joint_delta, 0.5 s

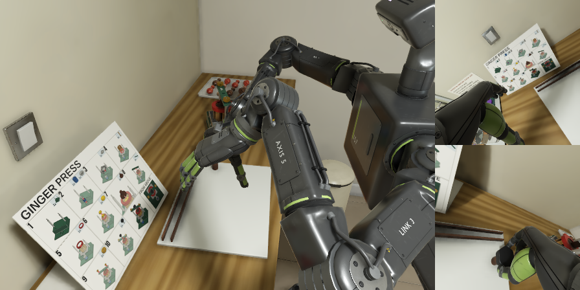R joints 102 45 -121 112 51 -75 112, 505 -243 79, 1 1 -100, 83 -56 0, 23, tips 15 20 124, 15 73 125, 6 44 66, -9 40 58, -21 39 53. L joints 89 51 -58 121 71 -102 62, 449 196 307, 0 0 -100, -100 0 0, 96, tips 15 12 123, 21 -106 124, 4 -106 125, -13 -107 122, -28 -104 102. Torso joints 440. Base. Camera 385 726 736, 9 -84 -54, -99 -11 -1

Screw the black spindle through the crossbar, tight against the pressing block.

R575554509514564500404485t501517496i502483496m500501497r499501499l500502498 L500500500500500500500500 B500500500
